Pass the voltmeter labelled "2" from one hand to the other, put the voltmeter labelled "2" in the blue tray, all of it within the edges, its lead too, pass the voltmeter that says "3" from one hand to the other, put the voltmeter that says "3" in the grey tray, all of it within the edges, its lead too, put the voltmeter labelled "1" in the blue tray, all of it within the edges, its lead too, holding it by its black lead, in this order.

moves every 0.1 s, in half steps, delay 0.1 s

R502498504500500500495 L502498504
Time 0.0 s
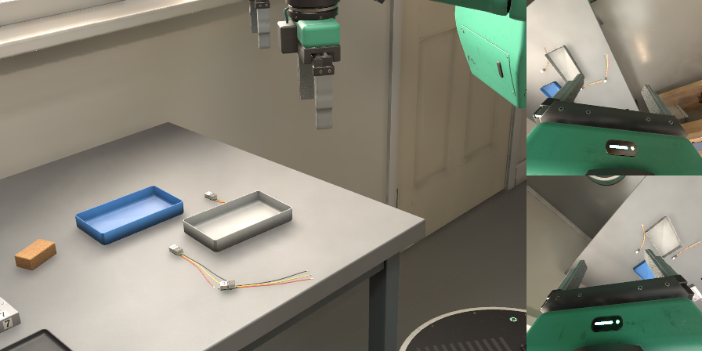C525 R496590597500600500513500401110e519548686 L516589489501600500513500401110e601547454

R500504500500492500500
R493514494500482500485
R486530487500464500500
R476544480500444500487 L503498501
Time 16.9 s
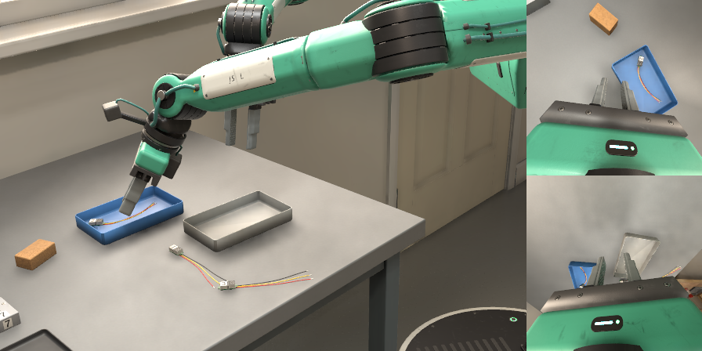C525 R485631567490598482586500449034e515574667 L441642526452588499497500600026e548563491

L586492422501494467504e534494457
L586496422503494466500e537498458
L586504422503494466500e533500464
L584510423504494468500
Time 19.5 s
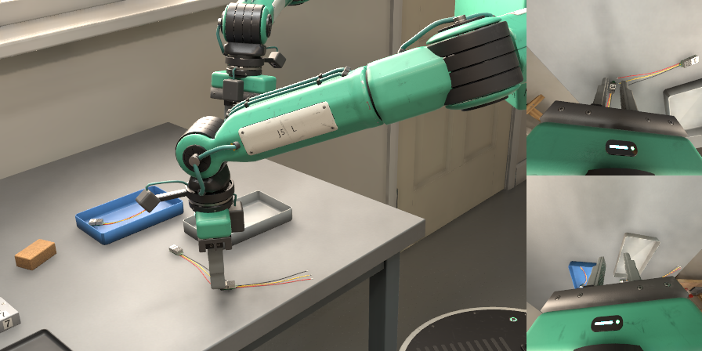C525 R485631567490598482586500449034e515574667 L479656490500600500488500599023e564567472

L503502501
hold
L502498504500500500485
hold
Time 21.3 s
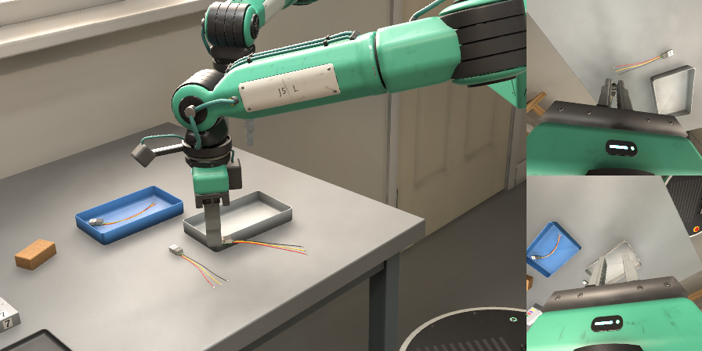C525 R484627559497599510596500528030e518569642 L478637492500600500487500599011e567559471

R499492478523430514500e522482445 L492468551500490500500
R499492478520430517500e517480458 L488476559500488500500
R498492479518430521500e512478477 L489484561500488500500
R499494478516430522500e508480483 L488488564500488500500
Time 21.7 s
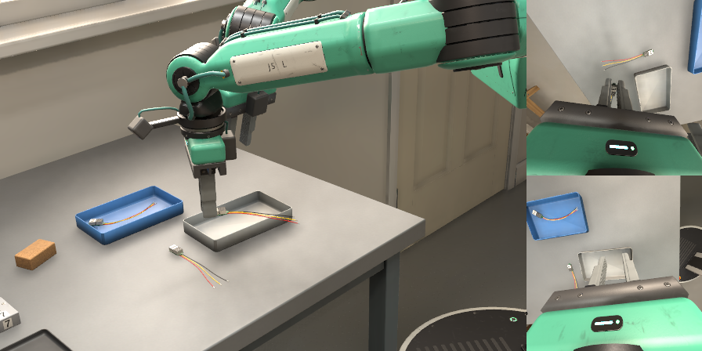C525 R483625554478595520570501572030e522564632 L476631502500600500479500598011e564555474

R499496478515430524500 L488492564500486500500
R499496478511430526500 L488496564500486500500
R499496478507430527500 L488498564500486500500e469500535
R499494477503432527500 L488500564500486500500e468498538
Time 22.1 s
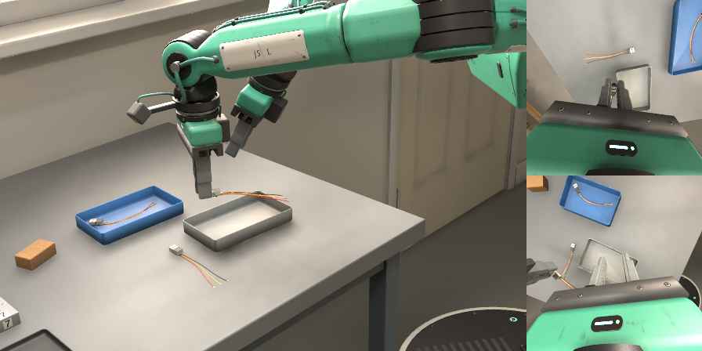C525 R483625548453587512524500597030e523560632 L473630515500600500469500595011e558554480

R499496477498432527500 L488498564500486500500e469498539
R499498478496432526500 L490500563502488499500e469502539
R501502482494440522500 L490500559500488500500
R501506487494450518500 L492502551500490500500
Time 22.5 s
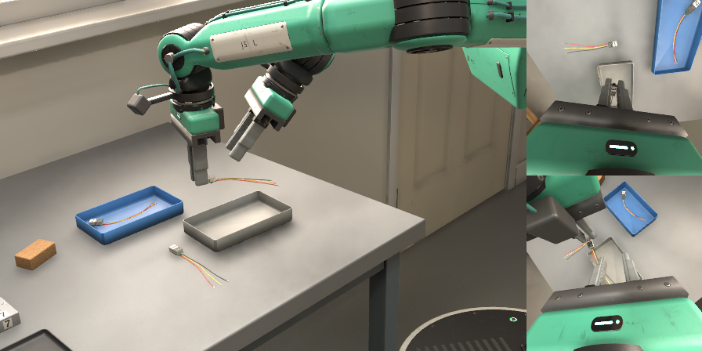C525 R482625543438577484475500597030e521556640 L470630528501600500460500592011e553553487

R501510491495468513500 L494500537501492502500
R500508496497482508500 L498500525
R503504497 L500498511500498500500
hold
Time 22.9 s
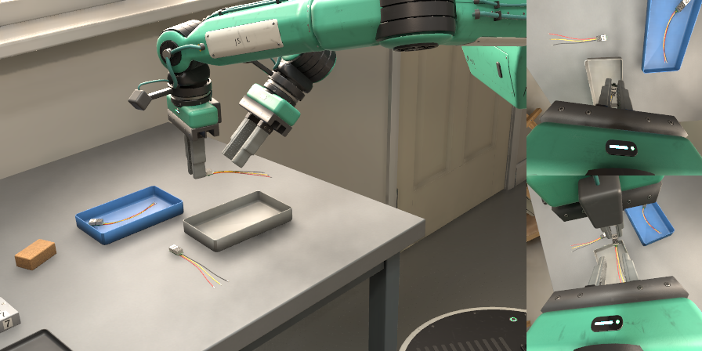C525 R482627541437571468455499589030e519557646 L469631535500600500455500589011e549554492

hold
L502498504
hold
hold
hold
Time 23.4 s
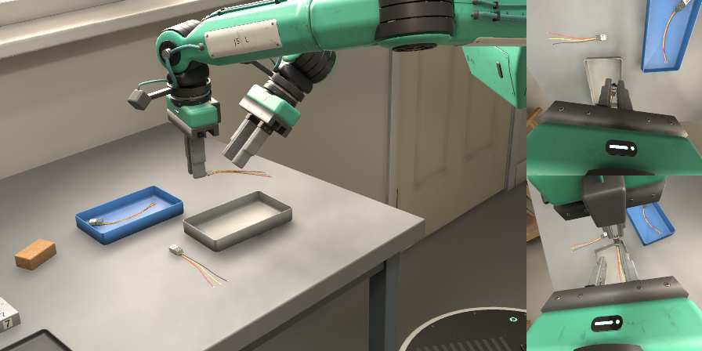C525 R482627541437571468455500589030e519558646 L469631535500600500455500589011e549554492

hold
hold
L503498501
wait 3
R483502501e500504496
R466508497499500498494e501510491
R461510495 L503498501
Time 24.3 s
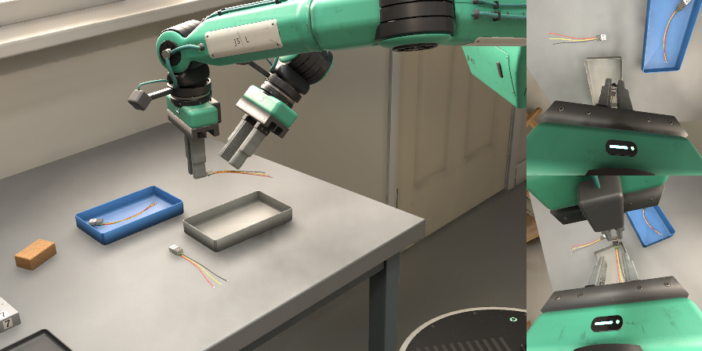C525 R478628541437571468455500589024e519558645 L469631535500600500455500589011e549554492

R465510493500502500500
R475508493
R487504495500500500500
R494500501
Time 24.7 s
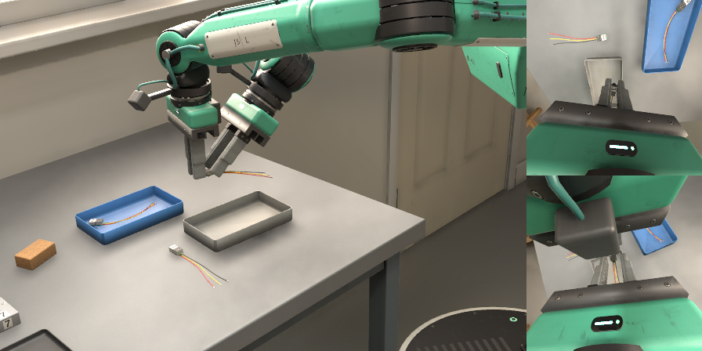C525 R472630539437571469456500590024e519560643 L469631535500600500455500589011e549554492

R499498503
hold
R503498501500500500484
hold
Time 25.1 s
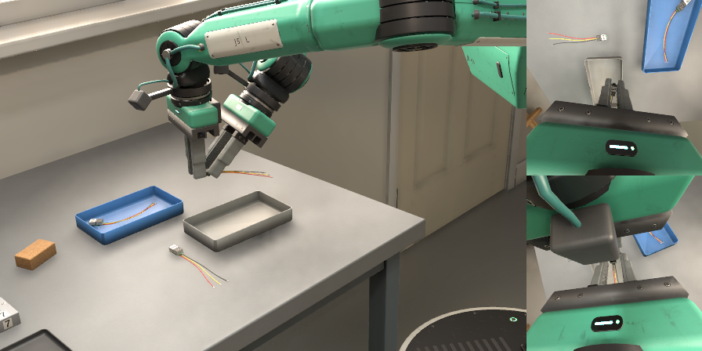C525 R472630539437572469455500590024e519561643 L469631535500600500455500589011e549554492

hold
hold
hold
hold
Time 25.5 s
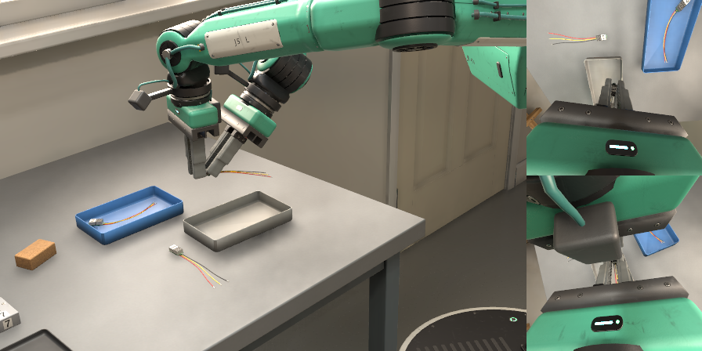C525 R472630538438572469455500589011e519561643 L469631535500600500455500589011e549554492

hold
L503498501500500500523
hold
R502496504
hold
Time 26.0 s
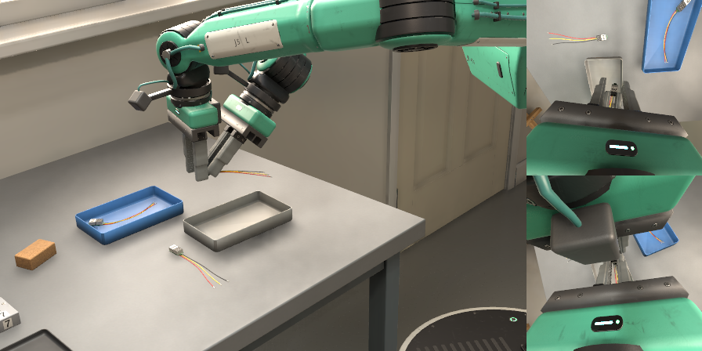C525 R472630539438572469455500590011e519561643 L469631535500600500455500589034e549554492

L499496503
L490494498
R503498501 L479492492500498500504
R507502495500494500500 L464490483500496500500
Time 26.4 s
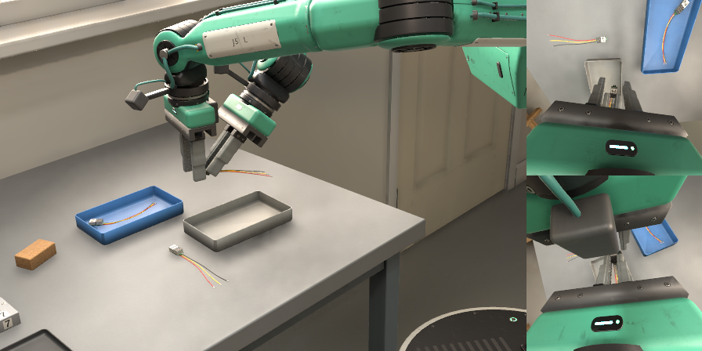C525 R472630539438572469456500590011e519561643 L467631534500600500455500589034e549554493

R510508487501488497500 L456492480500490500500e476510536
R514516481502482495500 L458496479500476500500e476514536
R517520478502478495500 L468500486498462501506e477516534
R517522480503478497500 L483510492498448501500e484514524
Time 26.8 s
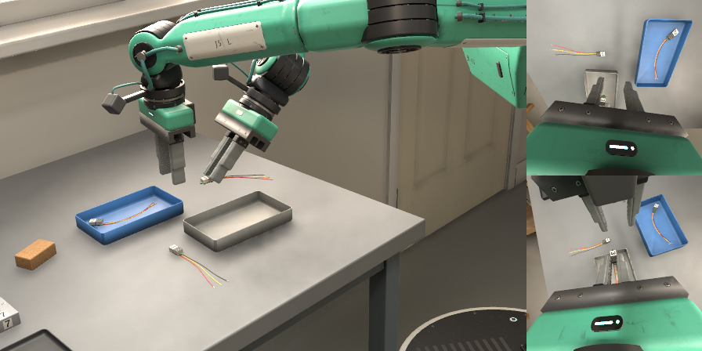C525 R473633535443574464447500585011e519562642 L458630529501600501444500583044e545556498

R513518484501484497500 L495516498498440501500
R508510494501492497500 L500516500500444500500
R504502500 L502514504501454502500
L502508504501468502500
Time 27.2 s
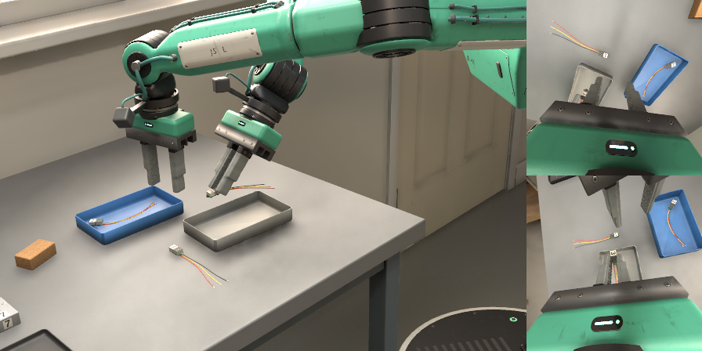C525 R475636532448575460439500579011e519565641 L457634529500600500414500551044e544558500

L503504503500480500500
hold
hold
hold
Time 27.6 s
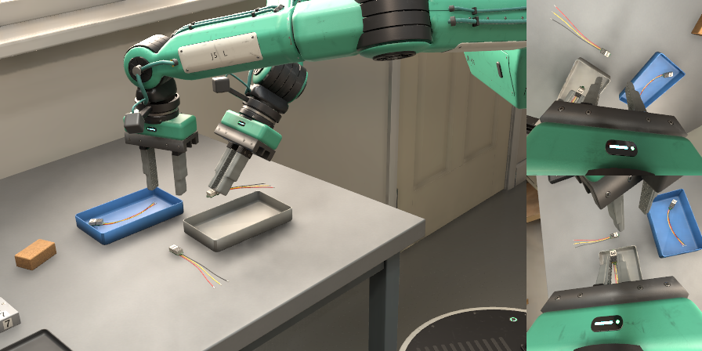C525 R475636532448575460439500579011e519565641 L457635529500600501410500543044e544558500

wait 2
R501510502
R496524502
R494542501
R491552499499502503500
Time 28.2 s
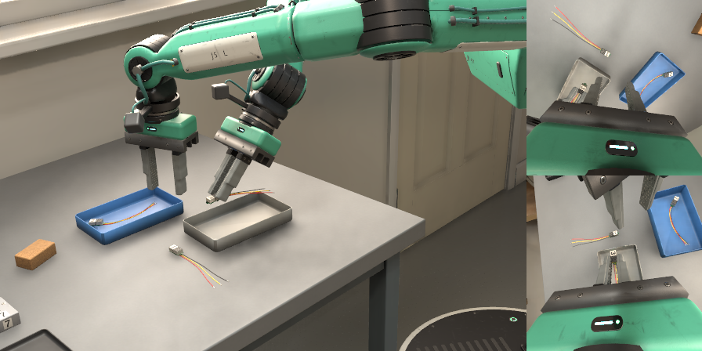C525 R475640532448575460439500579011e519567641 L457635529500600501410500543044e544558500

R494556501
R494548502
R498536501
R501524502
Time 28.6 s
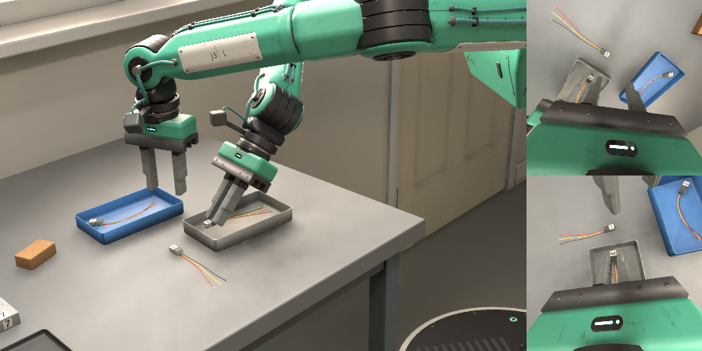C525 R473652532447575460440500580011e519575639 L457635529500600501410500543044e544558500

R502512504
R502506504
hold
hold
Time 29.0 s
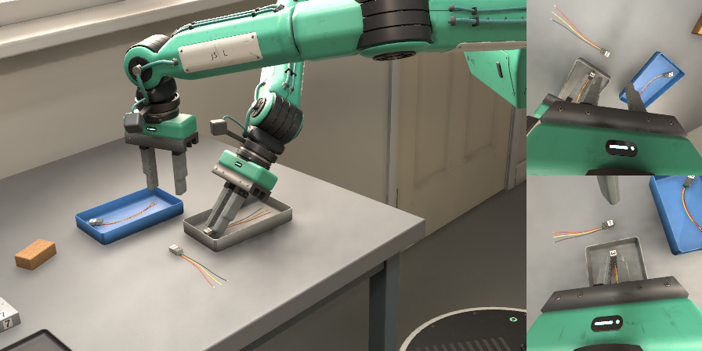C525 R473655532447575460440500580011e520578638 L457635529500600501410500543044e544558500

hold
R501498502500502500506
hold
hold
hold
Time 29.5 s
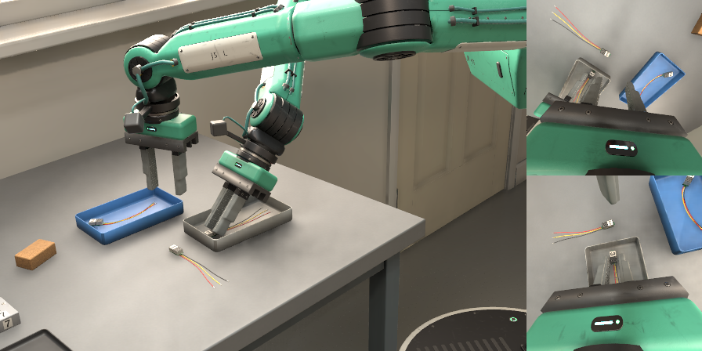C525 R473655532447575461440500580017e520578638 L457635529500600501410500543044e544558500

R504488505
R504474505e499484503
R510452513e495464513
R521430528
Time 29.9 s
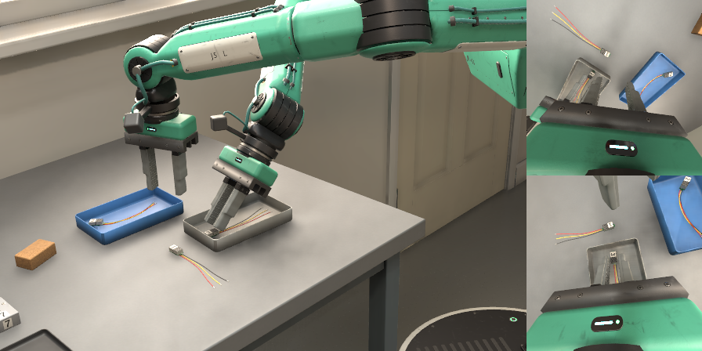C525 R473652532447575461440500580017e520576638 L457635529500600501410500543044e544558500

R535422546
R546426561
R555436572
R558444580
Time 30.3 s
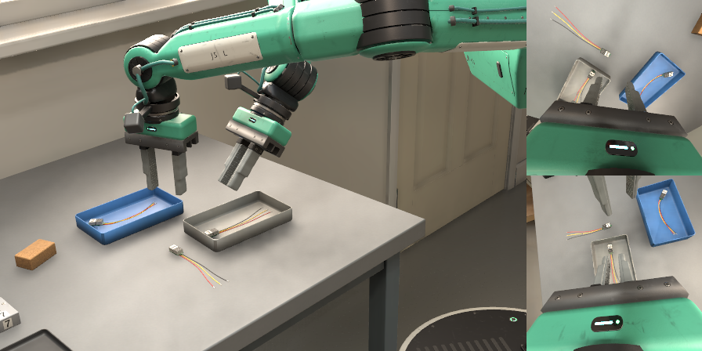C525 R481636542446575460440500580017e517564649 L457635529500600501410500543044e544558500

R557452578
R554456570
R543468554
R525480533
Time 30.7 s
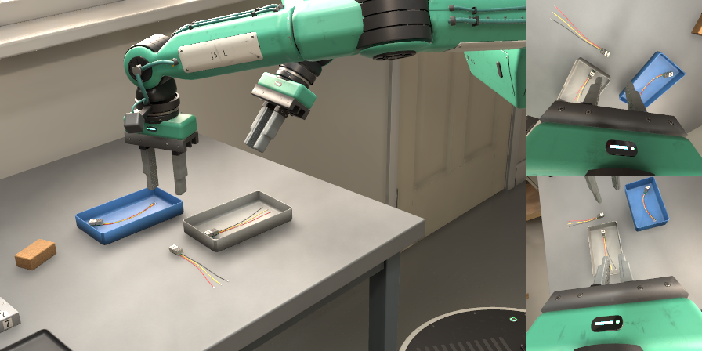C525 R492627557446574460440500580017e516554664 L457635529500600501410500543044e544558500

R511492515
hold
R503498501
hold
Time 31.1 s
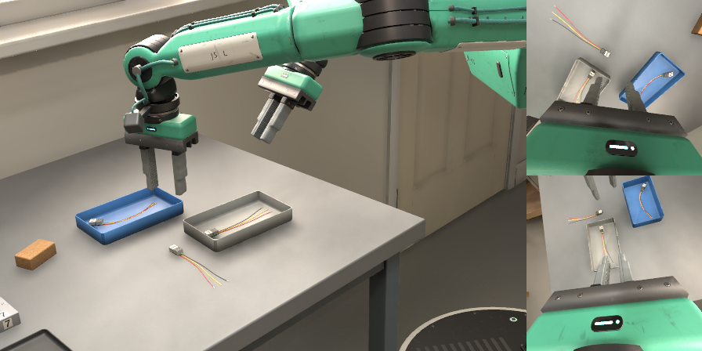C525 R494625560447575460440500580017e517552668 L457635529500600501410500543044e543558500

hold
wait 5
L506498498500496500500
L508500494500488500500
L517502484500472500500e505494491
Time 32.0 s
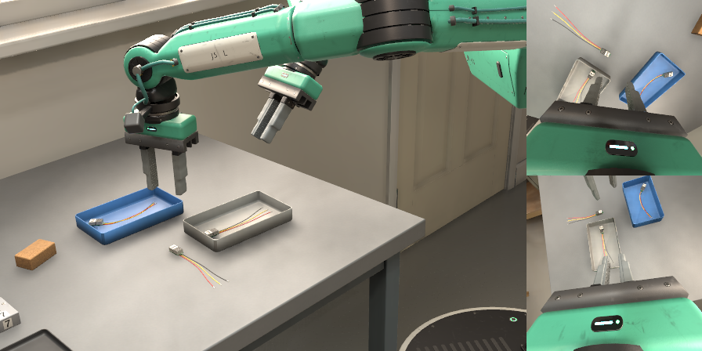C525 R494625560447575461440500580017e517552668 L457635529500600501409500542044e544558500

L527504471500450500500e515488478
L535504461500434500500e521490467
L540506457500426500500e525490463
L540504457500424500500e526488465
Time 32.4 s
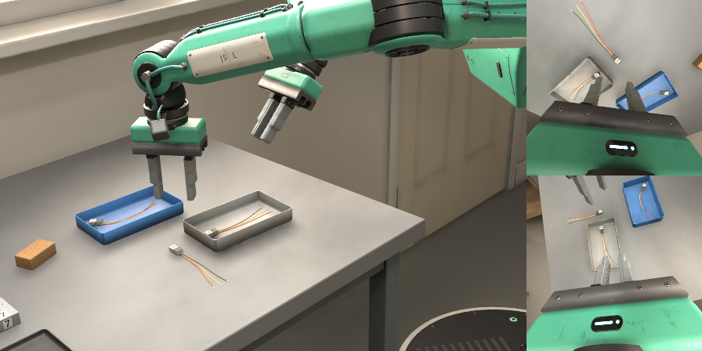C525 R494625560447575461440500580017e517552668 L462636523500600500401500511044e547556494

L540504457500424500500e526492465
L540504457500424500500e528504460
L542504456502424499500e531512456
L544508455502422499500e531508461
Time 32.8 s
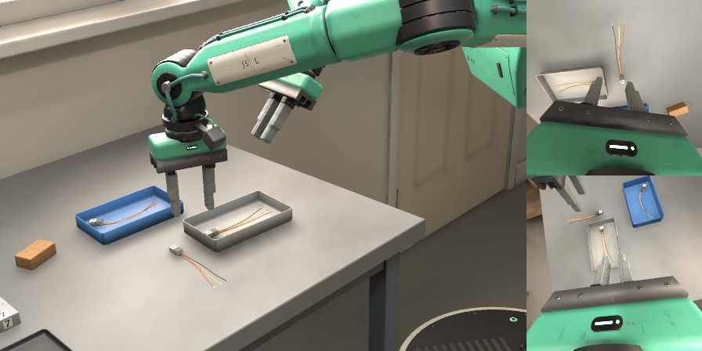C525 R494625560447575461440500580017e517552668 L471638512499600500413500450044e557553482

L541510454499422498500e531510465
R502498504 L540514457499422498500e529518466
L540520457500422500500
L537534458500430500500
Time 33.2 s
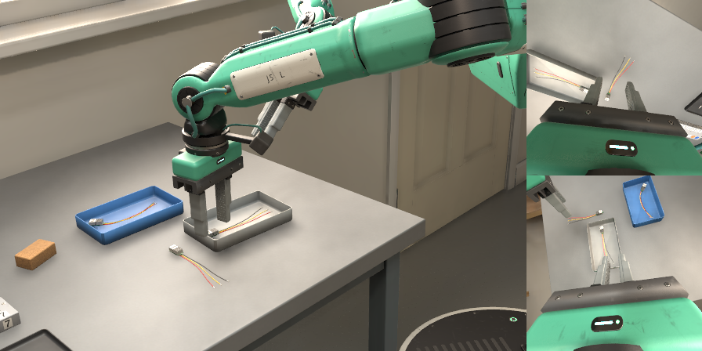C525 R494625560447575461440500580017e517552668 L479641502500600500455500411044e565555474

L533552464502440499500e518534477
L525556476502456499500e510544483
L513546490500476500500
L506528498
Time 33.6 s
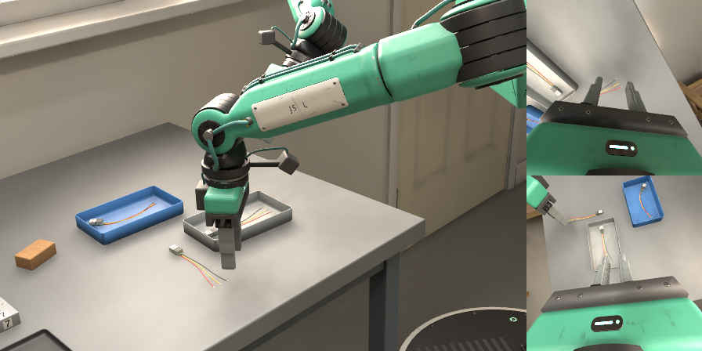C525 R494625560447575461440500580017e517552668 L485650495500600501490501400044e568560470

L503510501
hold
L503498503
hold
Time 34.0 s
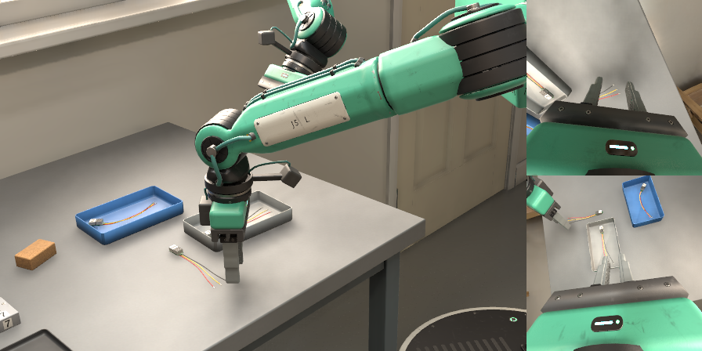C525 R494625560447575461440500580017e517552668 L485654495500600500494500400044e568563469

L501498502500498500500
hold
hold
hold
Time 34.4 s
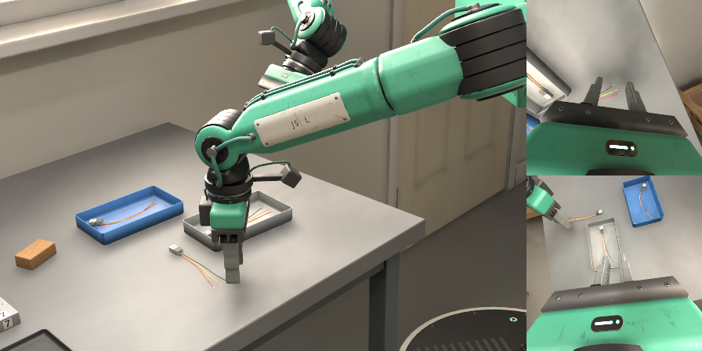C525 R494625560447575461440500580017e517552668 L485654495500600500495500400044e568563469

L503500501500500500484
L503502501
L502506499498502501470
L502508499
L504508498
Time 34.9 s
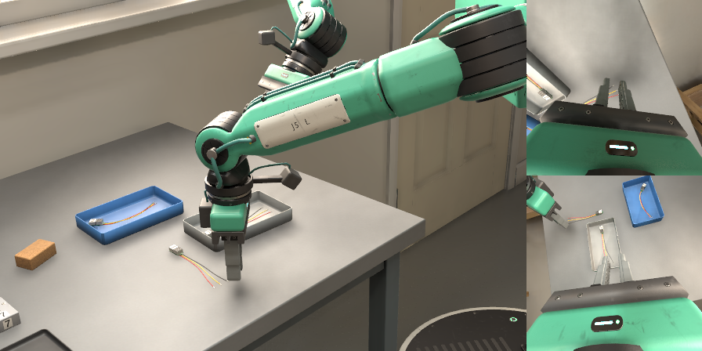C525 R494625560447575461440500580017e517552668 L485656494500600500494500400011e567564469

L502506499
L503506501
L502506504
L503506501500500500503
